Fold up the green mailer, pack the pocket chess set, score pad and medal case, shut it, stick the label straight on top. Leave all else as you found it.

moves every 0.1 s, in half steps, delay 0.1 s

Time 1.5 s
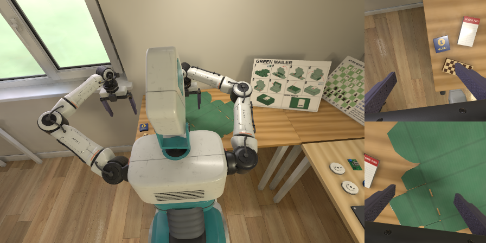C547 R487690453500600500600500504128e551634416 L398674435500600500600500504128e359619372

hold
E491500
E468498
E436497
E403495
E377493
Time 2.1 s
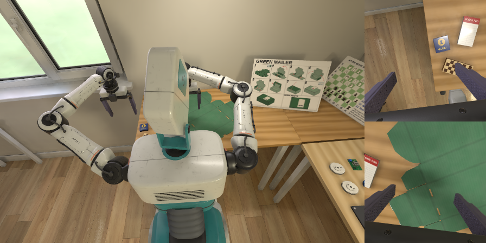C547 R487690453500600500600500504128e551634416 L398674435500600500600500504128e359619372

E362492
E361492
E373493
E398495
E432497
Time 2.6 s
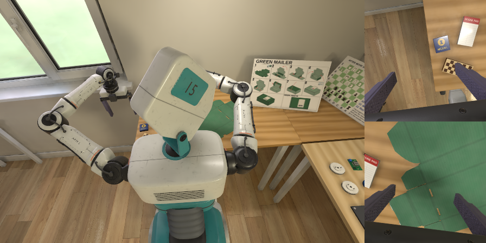C547 R487690453500600500600500504128e551634416 L398674435500600500600500504128e359619372

hold
hold
hold
hold
hold
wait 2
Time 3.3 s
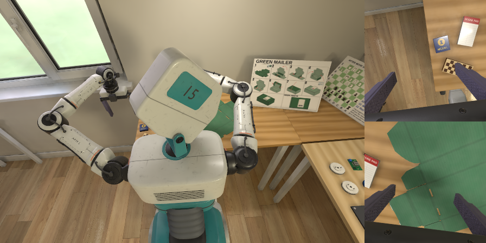C547 R487690453500600500600500504128e551634416 L398674435500600500600500504128e359619372

R500496500 L500496500
R500482500e500482500 L500482500e500482500
R500466500e500464500 L500466500e500464500
R500454500e500456500 L500454500e500456500
R500448500e498454499 L500448500e502456501
R500452500e498456499 L500452500e502458501
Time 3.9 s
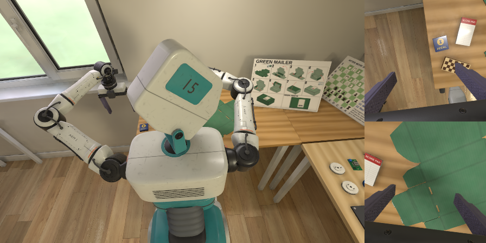C547 R487683453500600500600500504128e551628416 L398668435500600500600500504128e359613372

R500458500e500460500 L500458500e500460500
R500460500e500460500 L500460500e500458500
R500462500e500460500 L500462500e500458500
R500464500e500462500 L500464500e498462499
R500474500e502466501 L500474500e498466499
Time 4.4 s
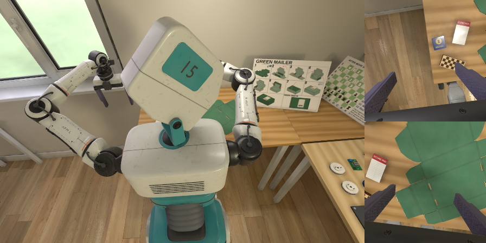C547 R487671453500600500600500504128e551616416 L398655435500600500600500504128e359601372

Le498480499
L500498500
R500500500
hold
hold
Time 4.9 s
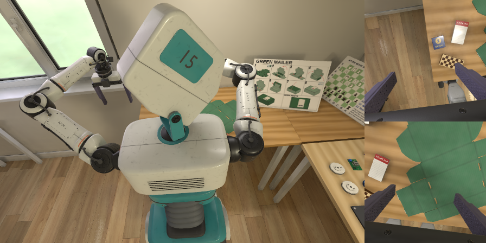C547 R487668453500600500600500504128e551612416 L398652435500600500600500504128e359597372

R534502486
R567506474
R583508469
R582508468
R580508467
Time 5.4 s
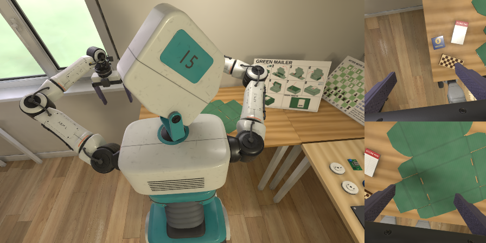C547 R499669449500600501600500504128e564613413 L398652435500600500600500504128e359597372

R574506470
R546504481e540502480
Re513494491
hold
hold
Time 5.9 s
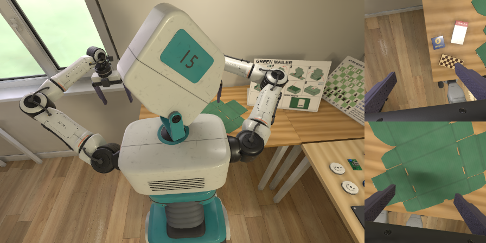C547 R514670443500600500600500504128e579615407 L398652435500600500600500504128e359597372

hold
L503500499
R500500500 L511504501500498496500
L523506503502496492500
L534510504502492487500
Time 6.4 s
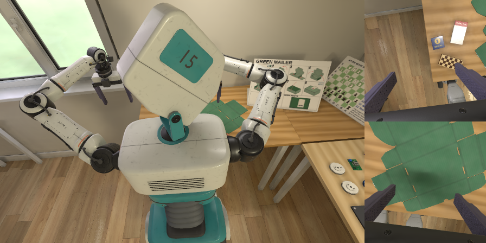C547 R514670443500600500600500504128e579614407 L399652435502600500600498505128e359597372

L546512503502490483500e498502499
L557512502500488478500
L570512500499484475500e499504502
L581512499498478470500e499504502
L590506499495476466500e497504501
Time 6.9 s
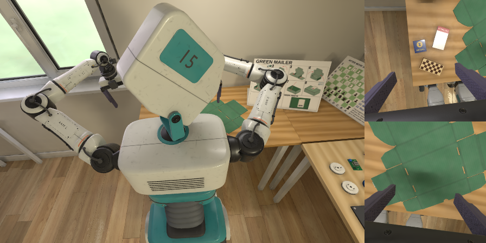C547 R514670443500600500600500504128e579614407 L413655436518598502597482515128e359598372

L598502496493472461500e497508501
L606496496491468457500e496510500
L609488493483462453500e495512502
L611478494476458450500e496510503
L608472495470454449500e496512503
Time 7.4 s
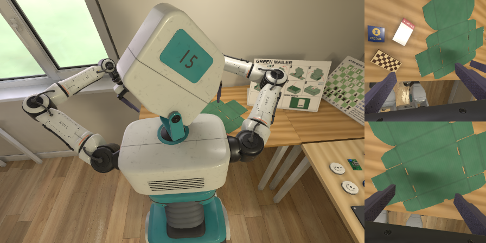C547 R514670443500600500600500504128e579614407 L440655435552586504576452544128e358600373

L605462497465450446500e495514502
L597456503457448444500e495512502
L585454510450444443500
L571454519443442444500
L553456527434440444500
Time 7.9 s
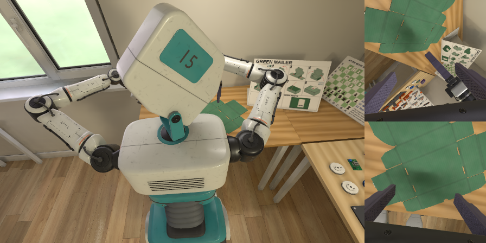C547 R514670443500600500600500504128e579614407 L467645435583554512517453587128e358602374

L535464536430436444500
L518480545425434444500
L500496552422434447500
L482512558419432447500
L464524562417428447500
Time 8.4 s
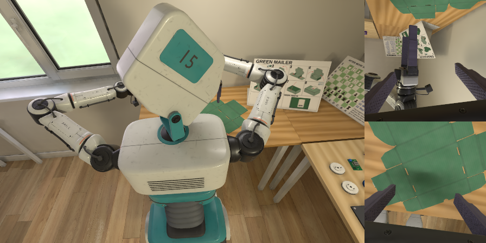C547 R514670443500600500600500504128e579614407 L476638446588525541453526584128e357606375

L444530570415422443500
L430530576414418440500
L421530576416416437500
L414532566421416435500
L416538547427416436500
